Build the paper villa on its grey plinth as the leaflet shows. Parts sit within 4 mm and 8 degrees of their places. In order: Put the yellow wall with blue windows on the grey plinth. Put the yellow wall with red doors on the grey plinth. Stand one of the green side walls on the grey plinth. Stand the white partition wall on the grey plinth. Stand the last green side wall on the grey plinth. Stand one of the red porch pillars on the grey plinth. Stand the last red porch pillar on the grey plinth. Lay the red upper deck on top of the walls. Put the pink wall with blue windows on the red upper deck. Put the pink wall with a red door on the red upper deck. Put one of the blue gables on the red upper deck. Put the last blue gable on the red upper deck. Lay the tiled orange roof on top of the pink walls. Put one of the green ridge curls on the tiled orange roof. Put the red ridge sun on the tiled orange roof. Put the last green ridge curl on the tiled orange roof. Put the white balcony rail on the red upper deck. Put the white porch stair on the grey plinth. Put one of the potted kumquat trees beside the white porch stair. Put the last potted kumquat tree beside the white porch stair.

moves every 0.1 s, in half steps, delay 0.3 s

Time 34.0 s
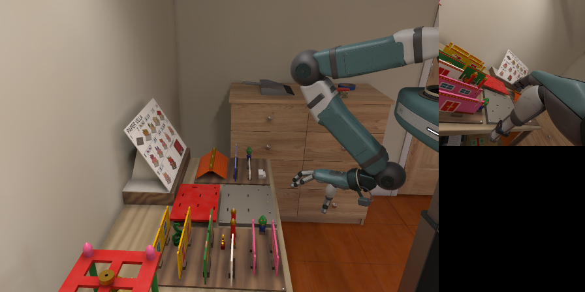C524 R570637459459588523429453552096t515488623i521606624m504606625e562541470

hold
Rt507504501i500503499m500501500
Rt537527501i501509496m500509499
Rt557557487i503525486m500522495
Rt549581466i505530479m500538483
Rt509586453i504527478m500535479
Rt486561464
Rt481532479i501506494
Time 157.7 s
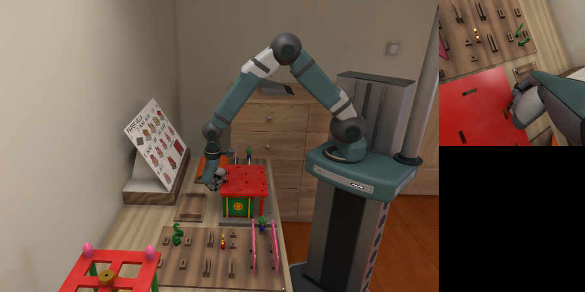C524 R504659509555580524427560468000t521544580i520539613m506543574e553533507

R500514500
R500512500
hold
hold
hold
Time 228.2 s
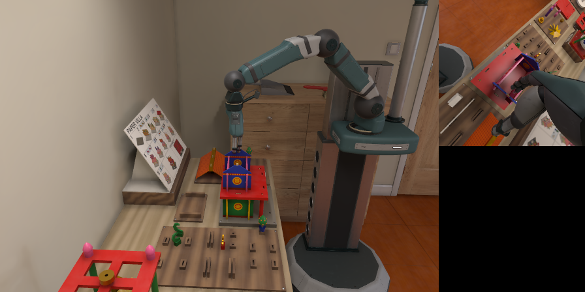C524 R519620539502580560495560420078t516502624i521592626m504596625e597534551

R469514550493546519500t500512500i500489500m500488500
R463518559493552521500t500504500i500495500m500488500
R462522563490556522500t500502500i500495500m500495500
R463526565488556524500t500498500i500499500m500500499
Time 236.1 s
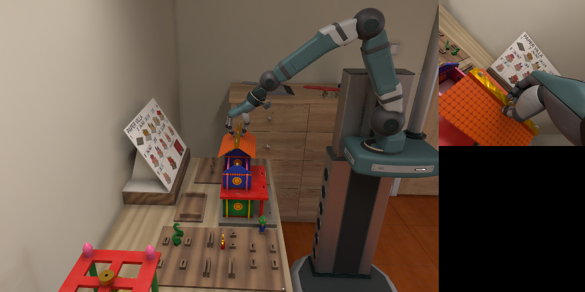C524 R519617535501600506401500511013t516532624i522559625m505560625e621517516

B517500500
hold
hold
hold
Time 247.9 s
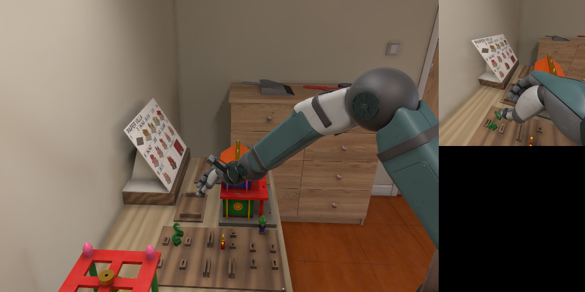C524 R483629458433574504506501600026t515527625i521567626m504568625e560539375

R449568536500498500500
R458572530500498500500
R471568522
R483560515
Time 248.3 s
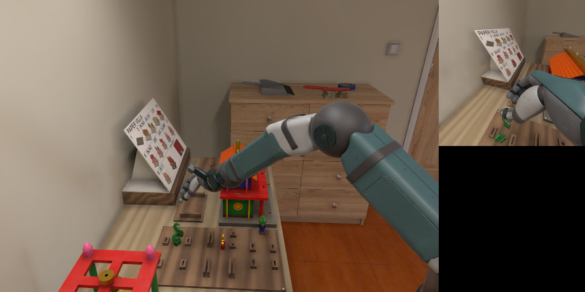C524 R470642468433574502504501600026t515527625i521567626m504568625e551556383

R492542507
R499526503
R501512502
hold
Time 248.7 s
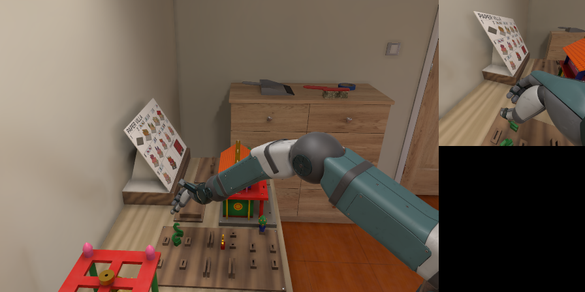C524 R464656472433574501503501600026t515527625i521567626m504568625e547569387

hold
hold
R500514500
R500528500
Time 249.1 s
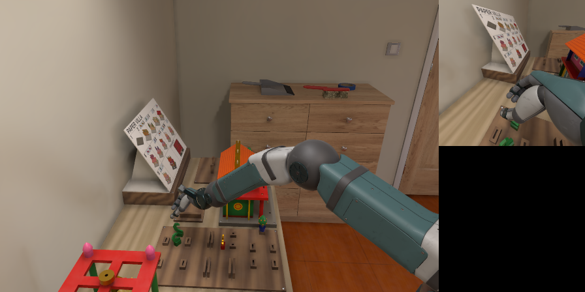C524 R464659472433574502503501600026t515527625i521567626m504568625e547571388

R500538500
R502542499
R502544499
R501544502
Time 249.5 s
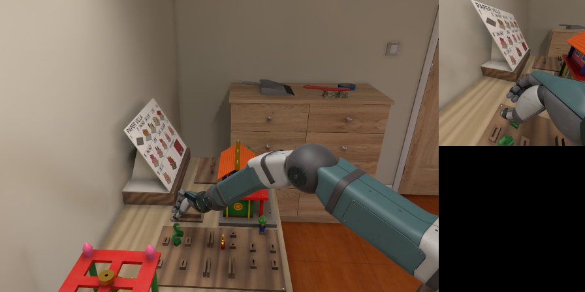C524 R464664472433574501503501600026t515527625i521567626m504568625e546574388

R501536502
R500526500
R502516499
hold
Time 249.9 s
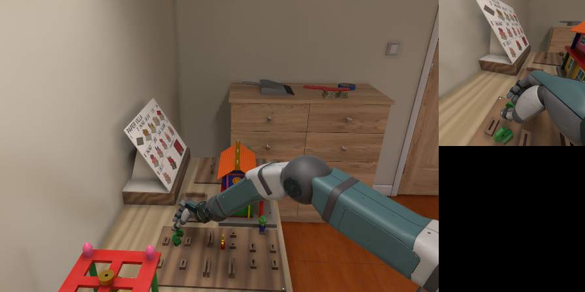C524 R464674472433574502503501600026t515527625i521567626m504568625e545581390

hold
hold
Rt500506500i500493500m500495500
hold
Rt500506500i500493499m500495500
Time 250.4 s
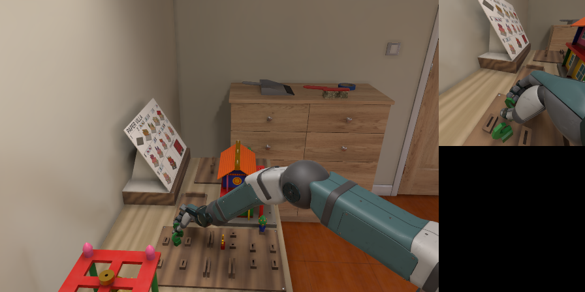C524 R464675472433574502503501600026t515527625i521567626m504568625e545583390

Rt500505500i500493499m500495500
Rt500505500i500494500m500495500
Rt500505500i500495500m500495500
Rt500505500i500495500m500495500
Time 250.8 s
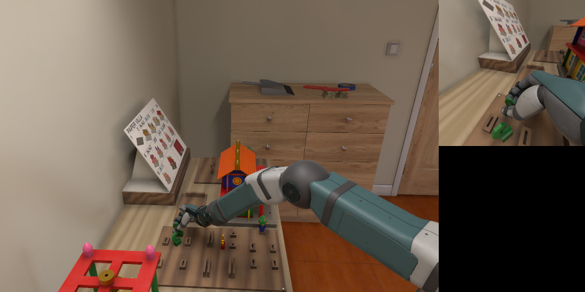C524 R464675472433574502503501600012t515533625i521559625m504561625e545583390

Rt500505500i500495500m500495500
Rt500500499i500499500m500495500
Rt500506498i500495498m500499499
Rt501515495i499490496m500498498
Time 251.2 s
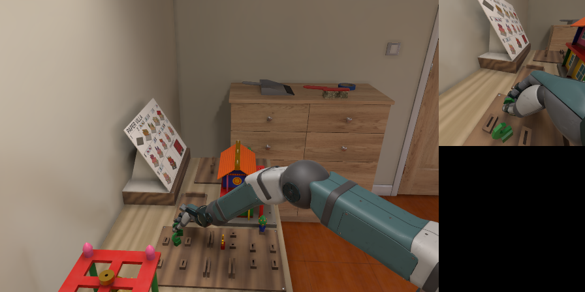C524 R464675472433574502503501600003t515537625i521554626m504556626e545583390

Rt502524491i499489494m500496497
Rt503525490
Rt503525490i499487493m500493497
Rt503522491i499485493
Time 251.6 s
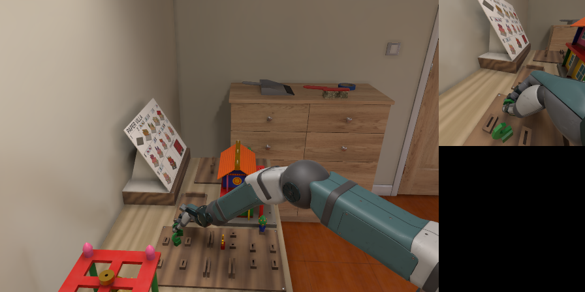C524 R464675472433574502503501600000t515537625i521551626m504555625e545583390

hold
hold
R500492500
R500486500
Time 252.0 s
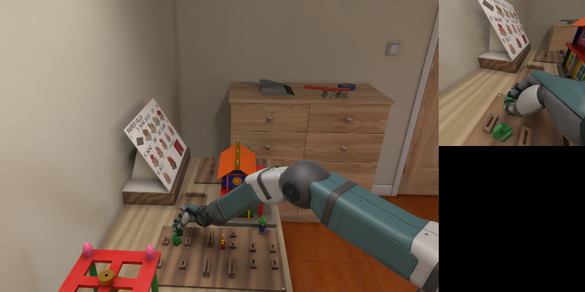C524 R464675472433574502503501600000t515539624i524553626m504555625e545583390

R500484500
R500486500
hold
hold
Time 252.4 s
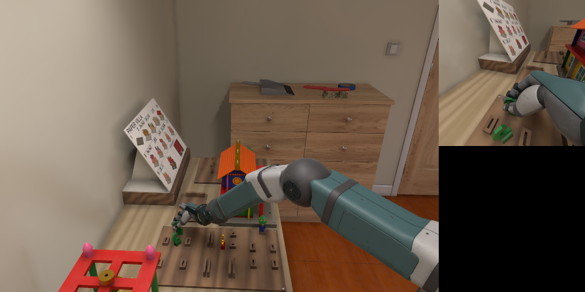C524 R464673472433574502503501600000t515539624i524552625m504555625e545581390

Rt503522491i495484493
hold
R499496498
R499486498
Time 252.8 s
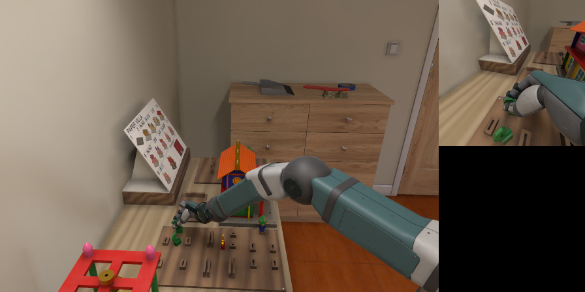C524 R464672472433574502503501600000t515539624i521553626m504555625e545580390

R499470498
R496450493500498500500
R492434484
R484420474500496500500
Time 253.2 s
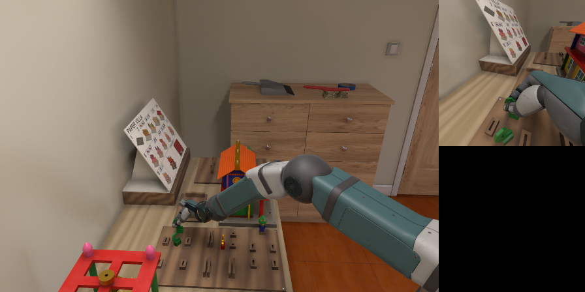C524 R464667472433574502503501600000t515539624i516554626m504553625e546578389

R478412464500494500500
R472410454500492500500
R471414448500492500500
R468418444498492501500t502522492i503482493m501496498
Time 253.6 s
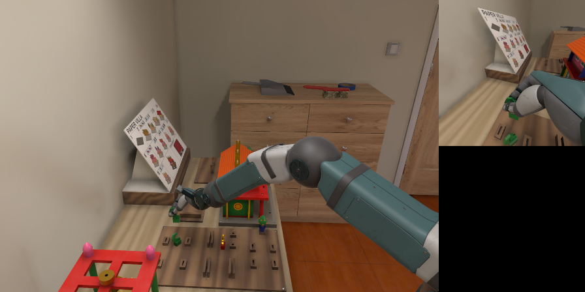C524 R460650466433574499500501600000t515539624i516554626m504553625e547564384

R466422441498492501500
R463424436500490500500
R464428433499490498500
R465430430498490501500
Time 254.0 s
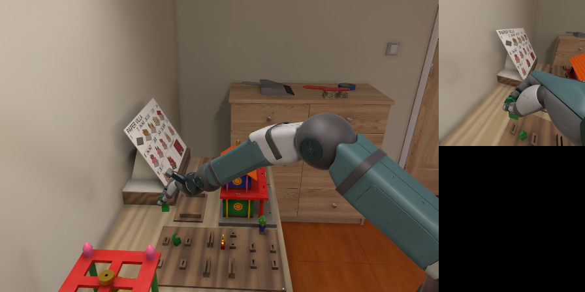C524 R455634455432573496495501600000t515539625i518554626m504553625e548551376

R466432429498490501500
R464432426500488500500
R464434426500488500500
R468438424497488499500t501522491
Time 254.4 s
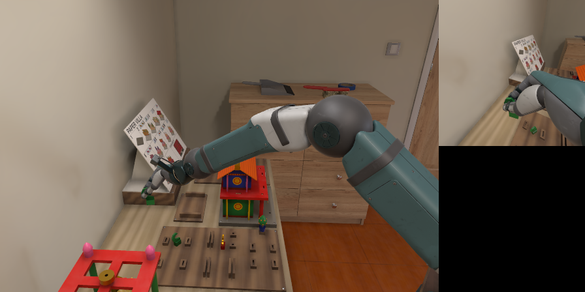C524 R447619440432573490487502599000t515539625i518554626m505554625e549541367

R468438421497488499500
R467438419498488501500
R467440419500488500500
R469442418500488500500
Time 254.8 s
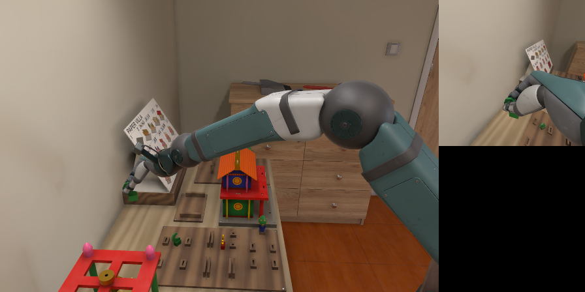C524 R440603422434573483477502597000t515539625i518554626m505554625e551534359

R471442417498488501500
R471444414498488501500
R471444414500486500500
R473448413500486500500
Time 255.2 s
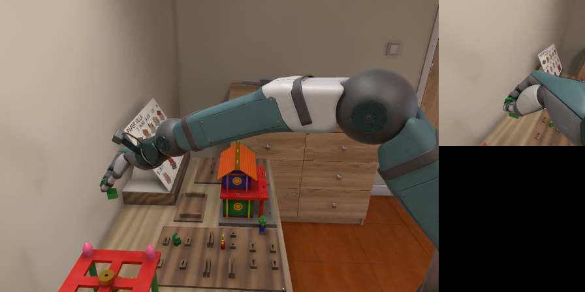C524 R433590404435572476468503595000t515539625i518554626m505554625e553529351

R476452414498488501500
R479456424498488501500
R482466436500490500500
R488480453499492498500
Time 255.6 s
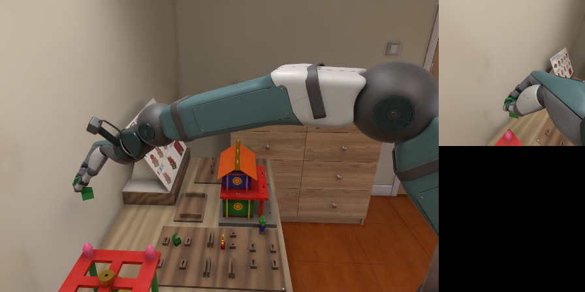C524 R429580388437572470460503592000t515539625i518554626m505554625e555526344

R493490469
R497496483498498501500
R499498494
hold
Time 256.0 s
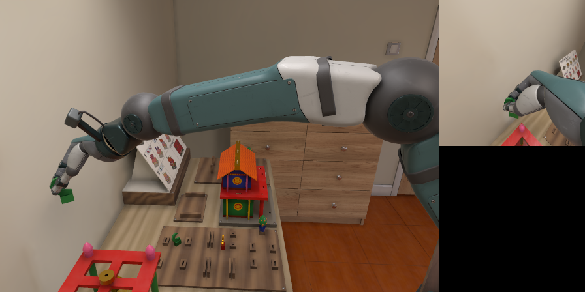C524 R426575378440572466455504589000t515539625i518554626m505554625e556525341

hold
B500500501
Rt501522491i501481492 B496500506
B489500516
B482500528
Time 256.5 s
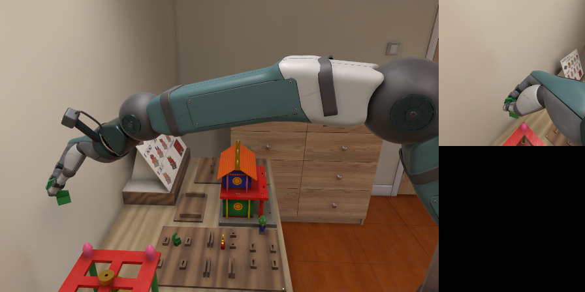C524 R426575377439572466455504589000t515539625i518554626m505554625e556525341

R503498501i498486494m500493497 B475499538
B468499548
R502500499 B462498556
R503498501 B458498564
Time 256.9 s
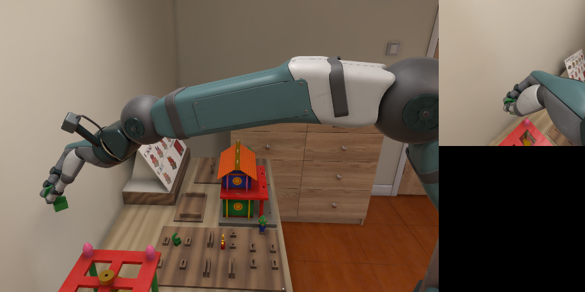C524 R429575365443572460446504584000t513539625i523552626m505556626e561525341

Rt504522491m500491496 B454497570
B451497574
R500500500 B449496577
B449496577
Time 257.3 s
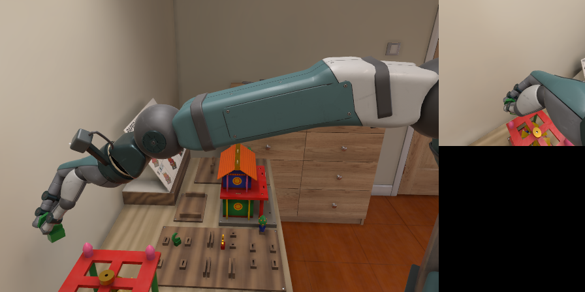C524 R438575345451572451433504574000t513539625i523552626m505556626e573525345

B449496576
Rt505522491 B451496573
B453497569
B457497562
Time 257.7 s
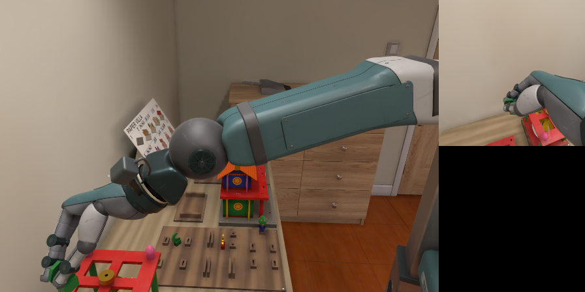C524 R456575320463572441417504556000t513539625i523552626m504556626e587525352

B462498556
B468498549
R498500500 B475498539
B482499528
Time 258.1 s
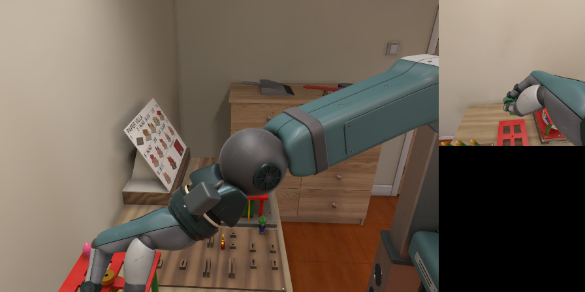C524 R475575305476572435408504539000t514539625i523552626m504556626e597525361

R498502500t506522490i497485493m500492496 B489499515
R498502500 B495499506
B496499502
B492499501
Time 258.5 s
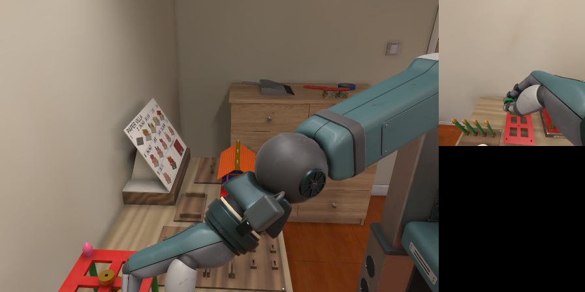C524 R484575299482572433405504530000t515539625i522552626m504555626e601525366

B487499501
B481499500
B475499498
B470499496
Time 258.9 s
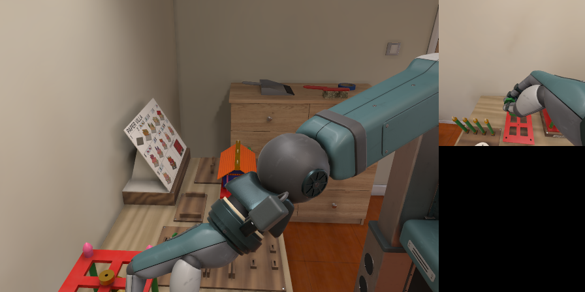C524 R485575302482572433405504530000t515539624i522552626m504555625e601525369

B465500494
B460500494
B455500495
B451500496
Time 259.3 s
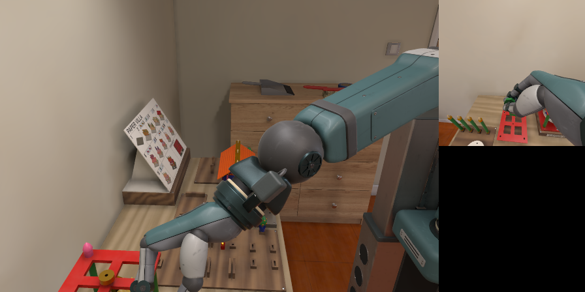C524 R486575313482572433404504529000t515539624i522552626m504555625e602525382

B447500496
B444500496
B440501495
B437501495
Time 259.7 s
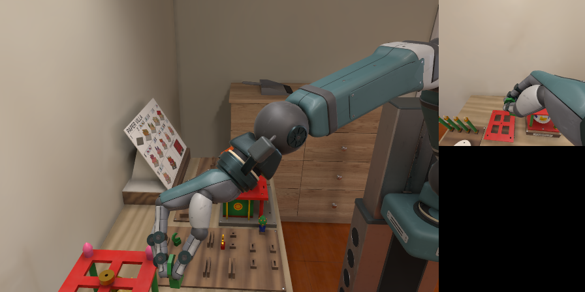C524 R487575334482572433405504529000t515539624i522552626m504555625e603525403

B434501497
B432501499
Rt506522491i498484493 B430501499
B428501499
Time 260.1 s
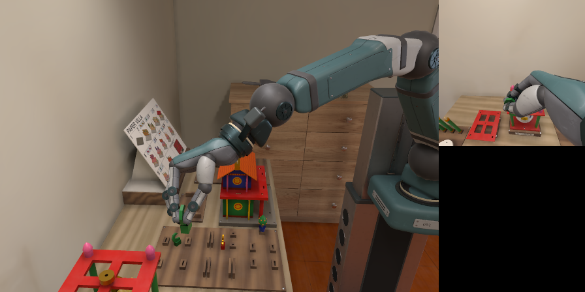C524 R488575363482572433405504530000t515539624i522552626m504555625e604525430

B427501500
B426501501
B426500501
R500500500 B426500501
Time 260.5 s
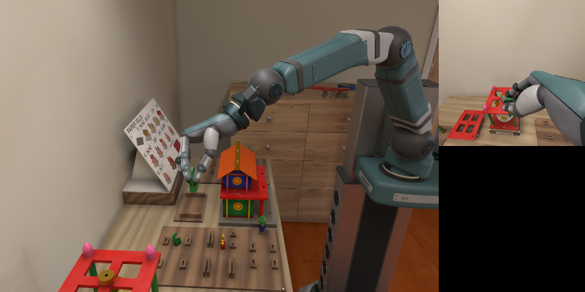C524 R489575399481572433405504531000t516538625i528550625m504555625e606525462

B427500500
Rt506523491i492485493 B427500500
B429500500
B431500500
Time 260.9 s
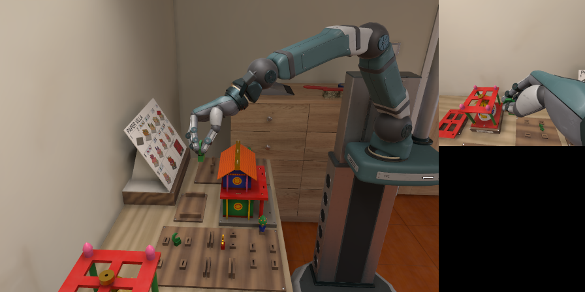C524 R491575427482572433405504531000t516538625i528550625m504555625e608525494

Ri502483493m500496499 B433500500
Rt502522491m500499500 B435500500
B438500500
Rt500522491i499481491 B441500500
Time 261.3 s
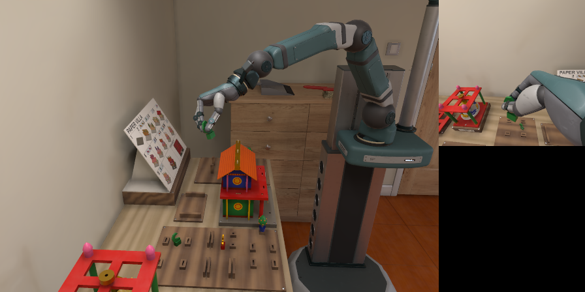C524 R493575457482572433405504531000t519539625i517553626m504551624e610525524

B445500500
Rt499522491m501496497 B449500499
B453501499
B457500500
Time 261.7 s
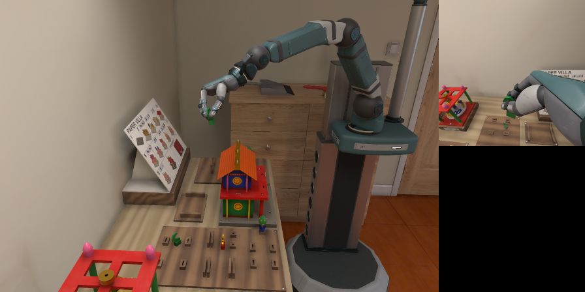C524 R495575484482572433405504531000t520539625i524553626m504554626e611525550

B462500502
B467500501
B472500499
Rt498522491m500493497 B478500500
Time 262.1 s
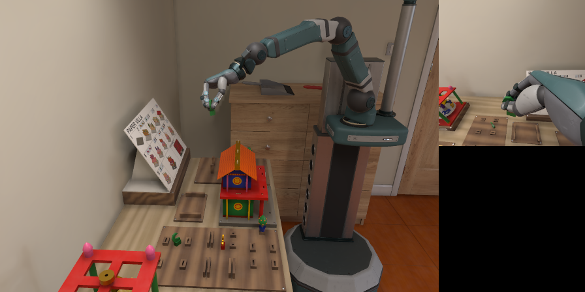C524 R496575503482572433405504531000t520539625i524553626m505555625e612525569

B483500500
B488500500
B494500500
hold
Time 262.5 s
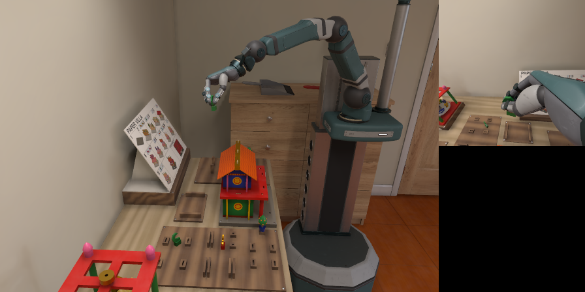C524 R496575513481572433405504531000t519539625i524552626m505555625e613525580

hold
hold
Rt497522491
hold
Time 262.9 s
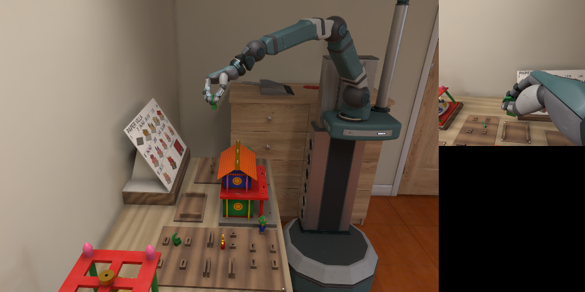C524 R496575514481572433405504531000t519539625i524552626m504554625e613525581

hold
R506504491500498500500
R515508483500496500500
R525520473500494500500
